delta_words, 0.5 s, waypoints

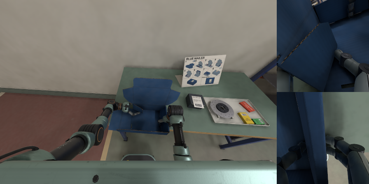R 213 728 251, -1 100 1, 100 1 -9, 35, tips 0 -41 144, 12 11 146, -12 12 145. L 5 719 382, 96 28 1, -11 40 -91, 41, tips 0 31 145, 12 -27 147, -12 -26 147. Base. Head 0 52. Camera 1545, 0 78 62, 100 0 0

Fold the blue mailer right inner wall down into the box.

R right 1 down 1 near 1 tipleft 4 close 25t500524496i500477491m500482494 L left 1 down 9 tipaway 0 open 3t500504501i500503500m500500500 B500501500 E499500
